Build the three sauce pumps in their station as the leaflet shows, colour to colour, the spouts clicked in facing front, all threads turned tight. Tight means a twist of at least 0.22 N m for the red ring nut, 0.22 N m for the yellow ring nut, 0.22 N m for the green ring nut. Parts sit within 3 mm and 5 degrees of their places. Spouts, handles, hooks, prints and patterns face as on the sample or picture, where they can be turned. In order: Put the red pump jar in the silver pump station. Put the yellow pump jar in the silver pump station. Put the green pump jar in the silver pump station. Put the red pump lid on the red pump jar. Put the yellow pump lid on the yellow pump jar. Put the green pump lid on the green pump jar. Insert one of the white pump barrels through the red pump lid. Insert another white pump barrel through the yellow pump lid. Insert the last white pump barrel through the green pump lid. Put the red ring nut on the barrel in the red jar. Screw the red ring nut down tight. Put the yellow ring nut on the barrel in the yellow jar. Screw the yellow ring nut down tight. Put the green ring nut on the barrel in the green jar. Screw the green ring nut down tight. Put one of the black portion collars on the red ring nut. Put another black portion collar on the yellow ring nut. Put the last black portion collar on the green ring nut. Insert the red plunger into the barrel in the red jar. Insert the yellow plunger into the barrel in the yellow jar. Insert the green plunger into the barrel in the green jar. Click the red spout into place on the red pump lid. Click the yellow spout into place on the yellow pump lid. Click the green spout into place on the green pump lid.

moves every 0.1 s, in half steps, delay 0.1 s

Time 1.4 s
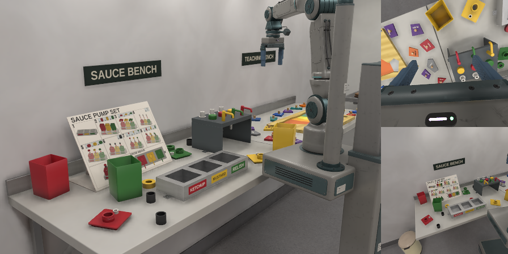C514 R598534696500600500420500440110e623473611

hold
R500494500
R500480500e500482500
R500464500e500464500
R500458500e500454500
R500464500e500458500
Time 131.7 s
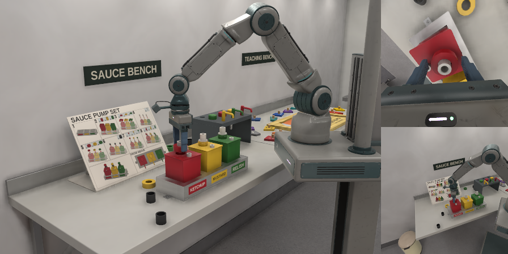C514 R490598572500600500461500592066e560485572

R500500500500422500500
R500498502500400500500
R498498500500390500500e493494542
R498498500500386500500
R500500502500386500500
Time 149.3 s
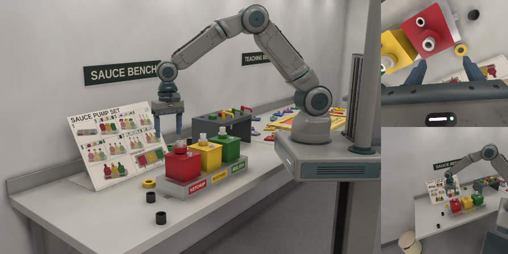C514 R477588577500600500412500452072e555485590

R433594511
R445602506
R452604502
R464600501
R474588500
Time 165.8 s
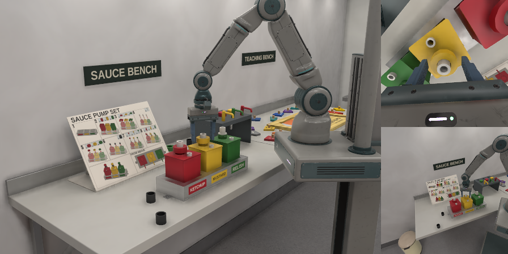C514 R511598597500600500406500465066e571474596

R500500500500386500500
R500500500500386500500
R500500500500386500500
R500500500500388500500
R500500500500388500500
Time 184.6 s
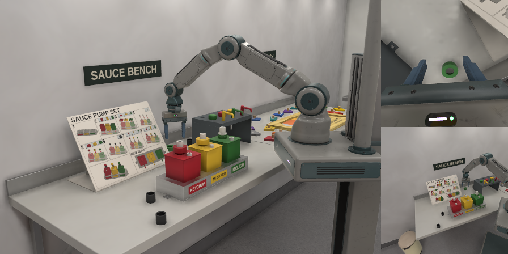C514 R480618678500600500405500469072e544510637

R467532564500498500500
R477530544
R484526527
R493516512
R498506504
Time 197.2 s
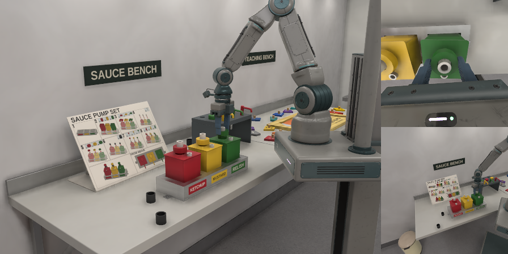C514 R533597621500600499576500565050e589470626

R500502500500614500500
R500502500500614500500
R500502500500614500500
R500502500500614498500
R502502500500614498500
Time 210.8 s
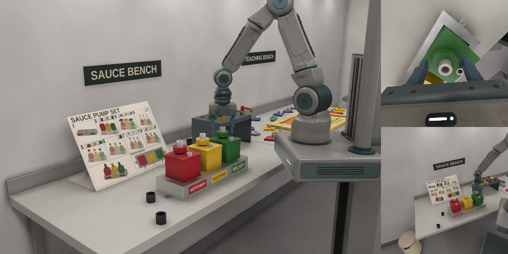C514 R533598621501600499600499509066e587470622

R500500502500388500500
R500500500500390500500
R500500498498400500500e507512541
R500500500498416500500
R500500500500450500500
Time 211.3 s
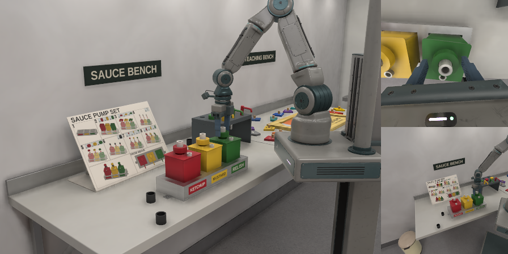C514 R533598621500600499548500588066e589472631

R500500500
hold
hold
R500500500500500500480
hold
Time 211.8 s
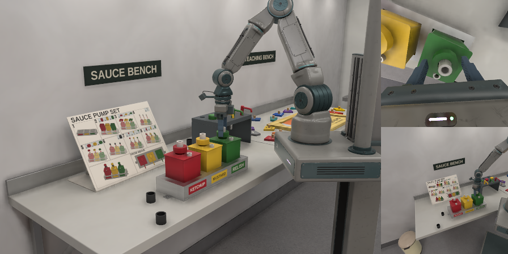C514 R533598621500600499527500596063e590473633

hold
R500500500500502500491
R500500500500506500500
R500500500500530500500
R500500500500558500500
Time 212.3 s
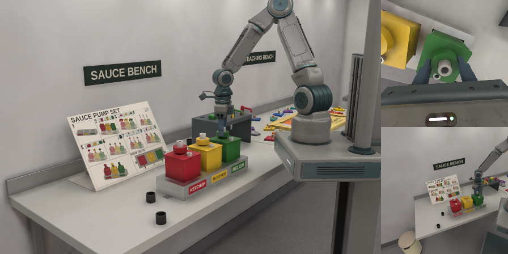C514 R533598621500600499530500595051e590473633

R500500500500584500500
R500500500500598500500
R500500500500604500500
R500500500500606500500
R500500500500606500500
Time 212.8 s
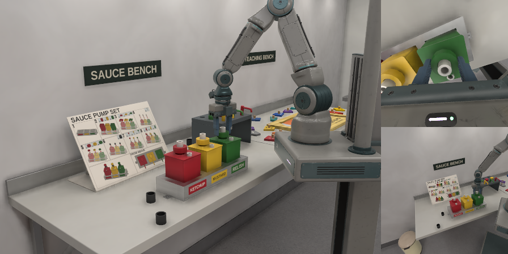C514 R533598621500600499590500544051e588471626

R498500500500606500500
R498500500500606498500
R500500500500606498500
R500500500500606500500
R500500500500606500500
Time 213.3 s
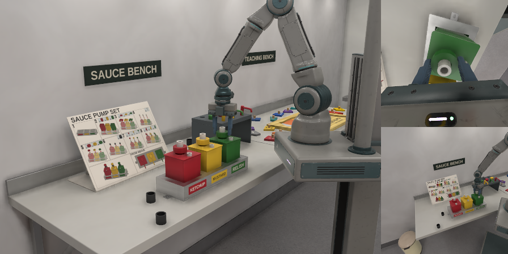C514 R533598621500600499583500445051e586469618

R500500498500606498500
R500500500500606498500
R500500500500606498500
R500500500500606500500
R500500500500606500500
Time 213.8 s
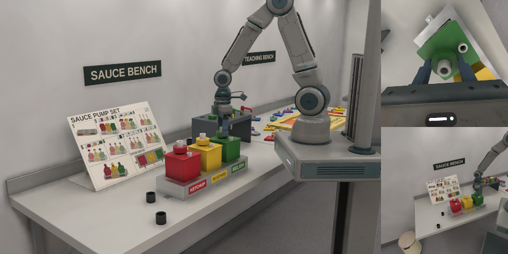C514 R533599621500600499513499401051e585469613

R500500500500606500500
R500500500500606498500
R500500500500604498500
R500500500500594500500
R500500500500580500500
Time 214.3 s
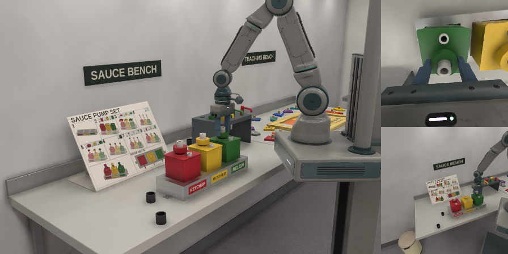C514 R533599621501600499428500431051e583469609

R500500500500560500500
R500500500500544500500
R500500500500524500500
hold
hold
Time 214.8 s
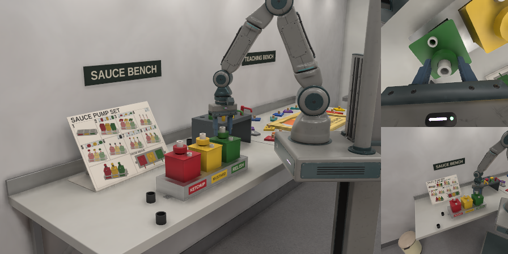C514 R533599621500600500406500466051e583469606

R498500500500510500500
R498500500500518500500
R500500500500524500500
R500500500500524500500
R498500500
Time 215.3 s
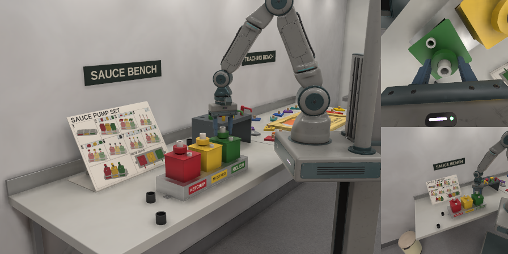C514 R533599621501600500402501478051e583469605

R498500500500508500500
hold
hold
R498500500500514502500
R498500500500524502500
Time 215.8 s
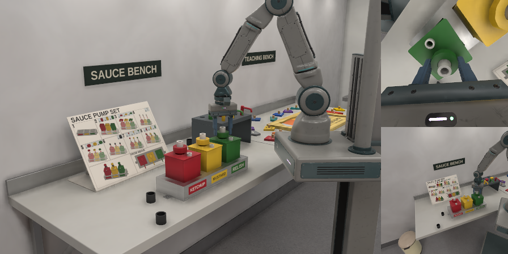C514 R533599621501600500401501484051e582469605

hold
R498500500500508500500
hold
R500500500500502500504
hold
R500500500500510500500
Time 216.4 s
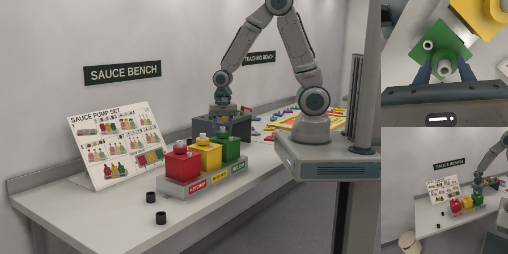C514 R533599621501600500400500492050e582469605

R498500500500520500500
R498500498500524500500
R498500500498524500500
R498500500498518500500
R498500500500512502500
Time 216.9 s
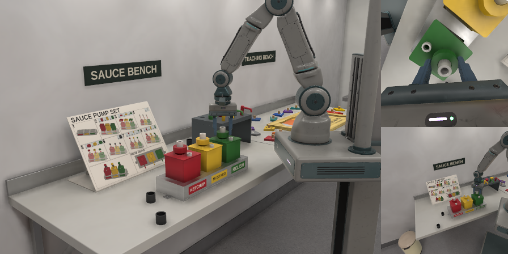C514 R533599621501600499400501504050e582469604

R500500500
hold
R498500500500502500500
R498500500500492500500
R498500500500480500500
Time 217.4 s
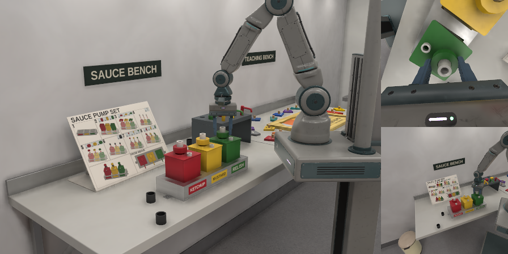C514 R533599621501600499400501507050e582469604

R500500500500482500500
R502498500500490500522
hold
R500498500500500500500
R500500500
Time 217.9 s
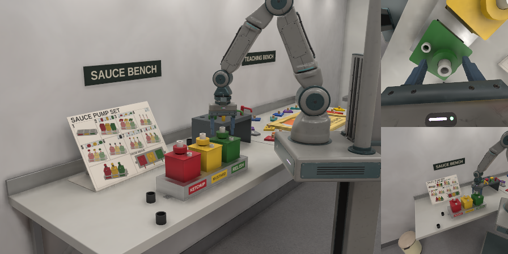C514 R533599621500600499400500496072e582469605

hold
R502490500
R502476500
R500456500
R496444496500500500483
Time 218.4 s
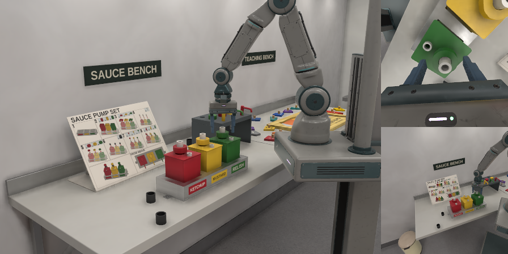C514 R533595621500600499400500497072e584468604

R478440472500498500500
R458446447500496500500
R439458425500496500500
R434472419500496500500
R432484415500496500500
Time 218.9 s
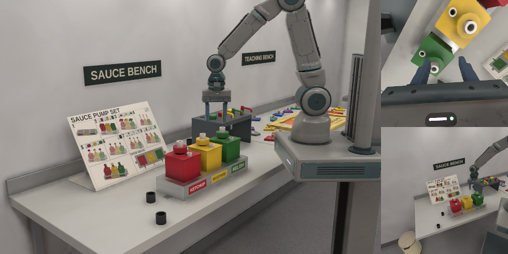C514 R524582609500600500400500495055e591466600

R430490413500496500500
R430496413500496500500e449518484
R430502415500496502500
R430506417500496502500
R430510413500496500500
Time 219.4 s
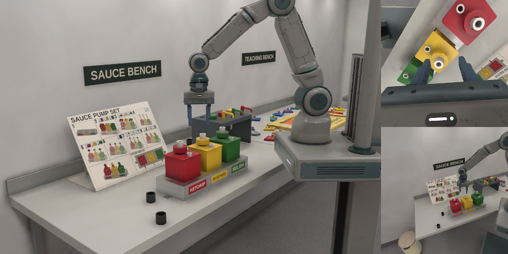C514 R504581585500600500400500491055e576471594

R430514415500496500500
R430520419
R430526421498496502500
R428532422
R427540426500496500500
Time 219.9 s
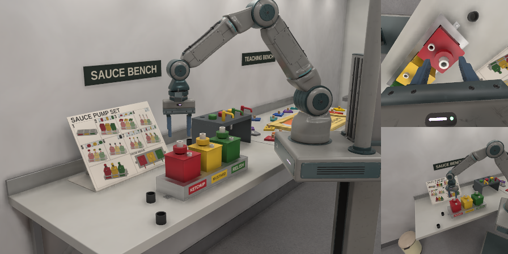C514 R486586563500600500401500488055e559483584

R429550435
R430564443500498502500
R433574451500498502500
R445584462
R456592473498498502500
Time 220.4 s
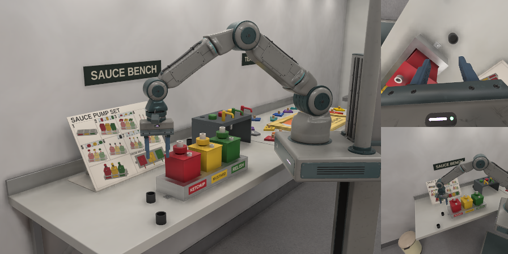C514 R470601550501600500401501486055e545498576

R471592484
R484582493
R492564495
R498546498
R500524502
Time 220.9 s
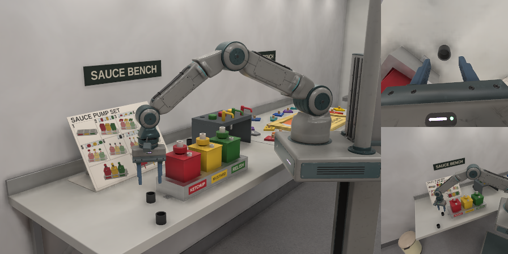C514 R464622546500600500401500485055e535515572

R500508502
hold
hold
R500514500
R500528502
R502542502
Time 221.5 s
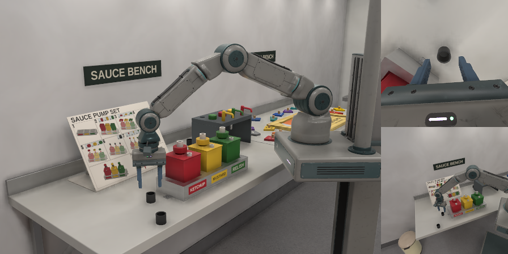C514 R464625546500600499401499485055e534517571

R500544500
R500540500
R500528500
R500516500
hold
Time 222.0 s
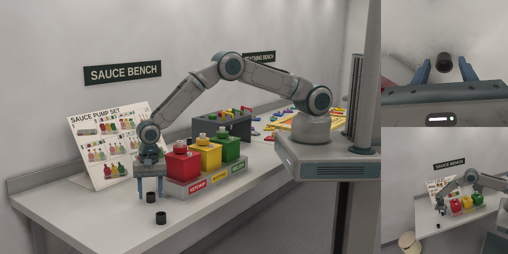C514 R465635546500600500401500485055e532523571

hold
R502500502500500500474
hold
hold
hold
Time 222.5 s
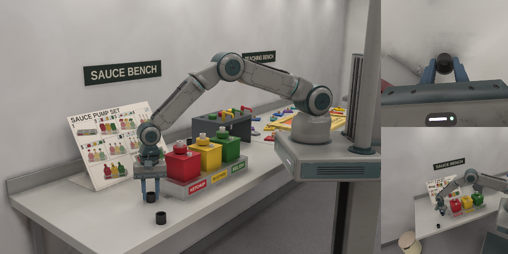C514 R465635546500600499401500485032e532524570

R500496500
R500478500500500500496e502488506
R500456500e507474509
R502428504500498500500e517454511
R508408507500494500500e525440514
R513396511500490500500e531430518
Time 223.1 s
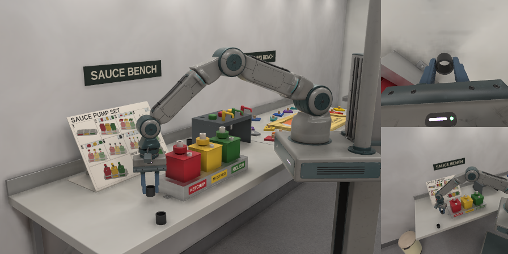C514 R465627547500600500401500485032e533518572

R521398520502484498500e534430523
R528404530502478498500
R535410537500474500500
R543420543500468500500
R547430548500464498500
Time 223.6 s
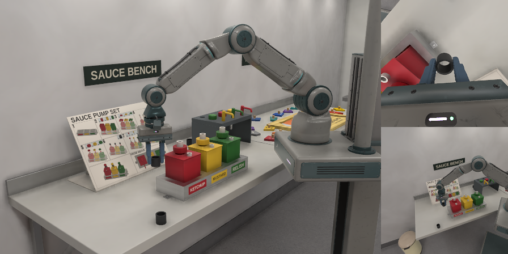C514 R470602552499600500405499469032e543499579

R547438548500464498500
R546442550500464498500
R547444548500464500500
R545452547500464500500
R541470541500468500500
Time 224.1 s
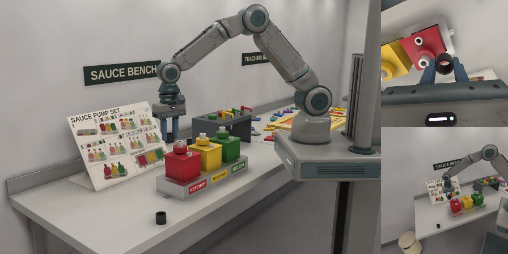C514 R483584566499600500422499438032e559481591

R535492537502472498500
R522514524502482498500
R511526513500490498500
R504522504
hold
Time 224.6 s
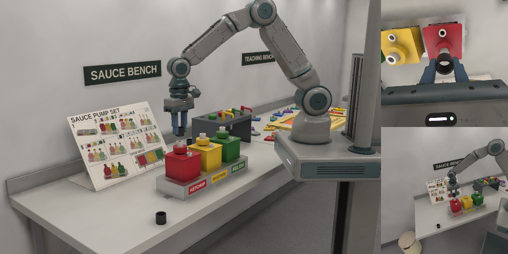C514 R490585573500600500434500424032e562479594

hold
hold
R498508500
R498518500
R500522500
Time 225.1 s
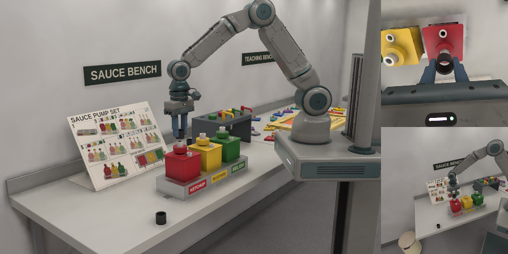C514 R490587573500600500434500425032e561480594

R500522500
R500518500
R500518500
R500518500
R500518500
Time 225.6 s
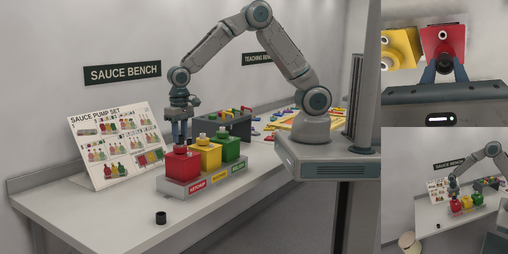C514 R490592573500600500434500425032e559482594

hold
R500504500
hold
hold
R500500500500500500523
hold
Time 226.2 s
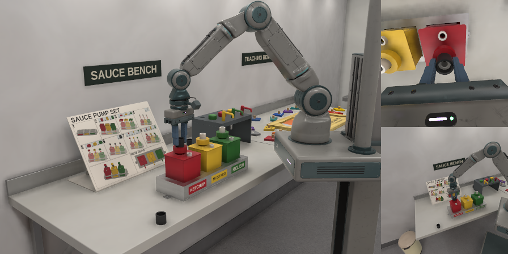C514 R490594573500600500434500425050e558482594

hold
hold
R500496500
R500476500
R500454504
R498440528500496500500
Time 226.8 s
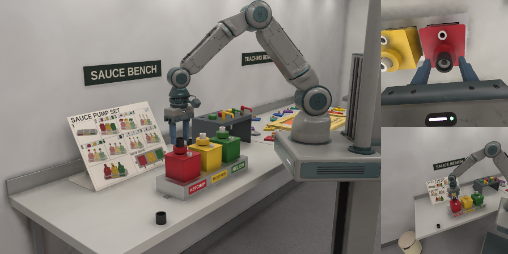C514 R490589573500600500434500425055e560481594

R496444558498492498500
R491470588496490496500
R490500602496488496500
R490520608496486496500e486514555
R490526608496486496500e482520557
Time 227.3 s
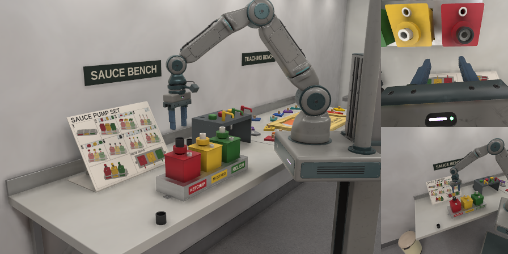C514 R488583594503600497442500419055e562480604

R492530608498486496500e480524555
R492530606498486496500
R494530604498486494500
R494530606498486494500
R494530608498486496500
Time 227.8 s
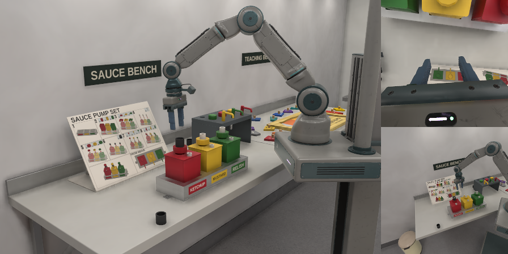C514 R486591622508600496453500412055e556487618

R496530608496486496500
R500530606498486496500
R500532606498486494500
R502532604498484494500
R504532607498484494500
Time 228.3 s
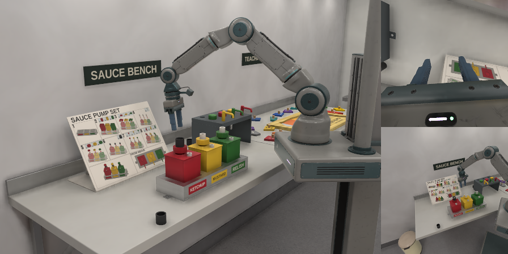C514 R485599649513599495465500406055e552497633

R508532607498484494500
R510532605498484494500
R512534605498484494500e494556558
R516534605500484494500
R518536606500484494500
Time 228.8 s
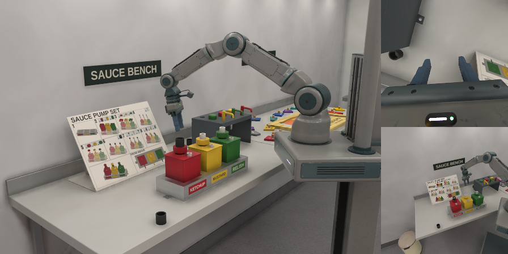C514 R488608677520598495479500402055e549511647

R518536602500484494500
R520536604498484494500
R520536602498484494500
R521538592500484494500
R516536575502486496500
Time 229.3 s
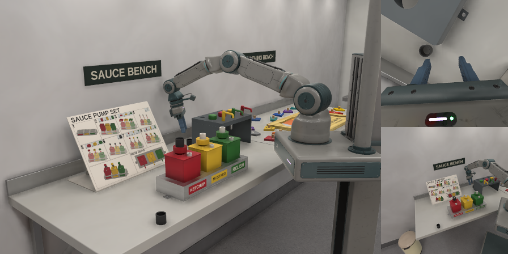C514 R493616701525597497492499400055e548527656

R514532553502492498500
R512528533500496498500
R505518514
hold
hold
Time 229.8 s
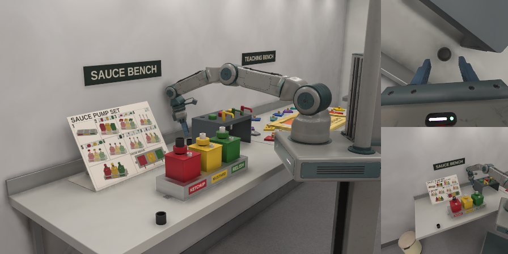C514 R496623711527596499497500400055e547541661

hold
R504514500
R508528499
R514542499
R514544499
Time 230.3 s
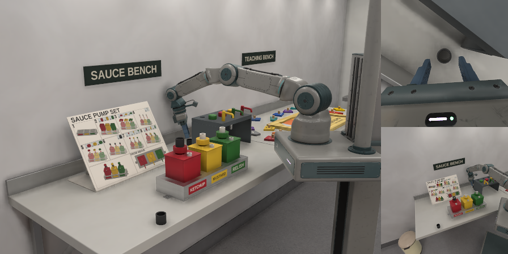C514 R497628711527596499497500400055e547542661

R512540501
R508530501
R504516500
hold
hold
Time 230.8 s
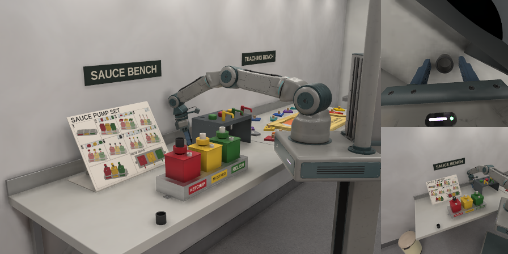C514 R499635711527596499497500400055e548544662

R500500498500498500475
hold
hold
R500498500500500500496
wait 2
R498496498
R495480492500502500500
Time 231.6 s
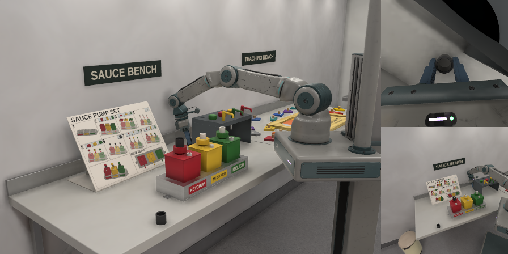C514 R499635711527596499498500400032e548543662

R491460481500506500500
R481440462500512500500
R470432442500516500500
R468430423500518500500
R474432412500520500500
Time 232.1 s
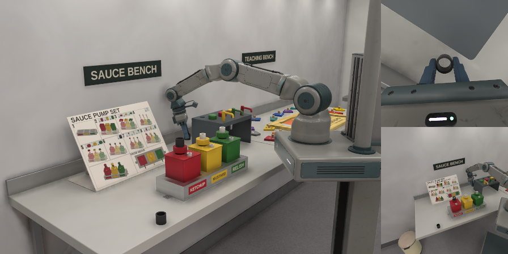C514 R494622702527596497489500401032e546531657

R489438407500520500500e509418463
R501442404500520500500e517416465
R511448403498518500500
R515450401498516500500
R522454399498516500500
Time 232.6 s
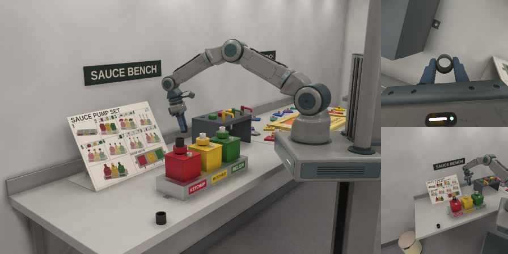C514 R493608680526596493474500404032e549513648

R522454399500516500500
R524454399500516500500
R523454401498516498500
R523454401498516498500
R524456399498516500500
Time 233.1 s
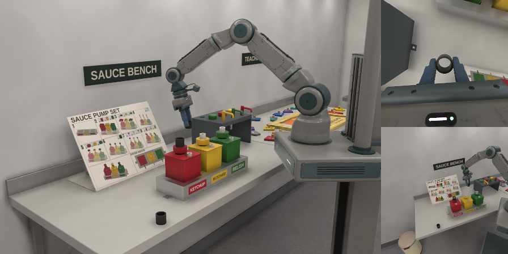C514 R498596654525596490460500408032e556494636

R524460397500516500500
R524462395500516500500
R524468397498516500500
R526472396498516500500
R526478394498516500500
